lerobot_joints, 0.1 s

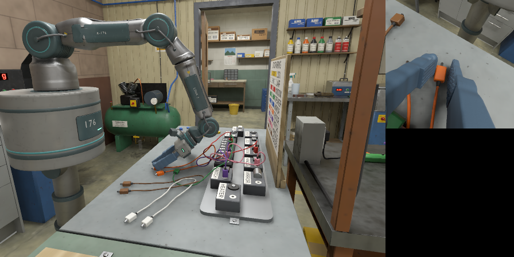R joints -10 81 79 -8 75 -3, 405 30 879, -78 -27 -57, -32 95 0, 22. Torso joints 411. Base. Camera 735 -749 1237, -22 94 -25, 97 22 -2
{"j1.pos": -9.6, "j2.pos": 81.0, "j3.pos": 78.9, "j4.pos": -7.9, "j5.pos": 74.9, "j6.pos": -3.0, "grip.pos": 24, "t1.pos": 410.7, "forward.pos": 0.0, "left.pos": 0.0, "turn_left.pos": 0.0}

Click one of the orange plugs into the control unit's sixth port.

{"j1.pos": -9.5, "j2.pos": 81.0, "j3.pos": 78.7, "j4.pos": -8.0, "j5.pos": 74.9, "j6.pos": -3.0, "grip.pos": 24, "t1.pos": 410.5, "forward.pos": 0.2, "left.pos": 0.0, "turn_left.pos": 0.0}
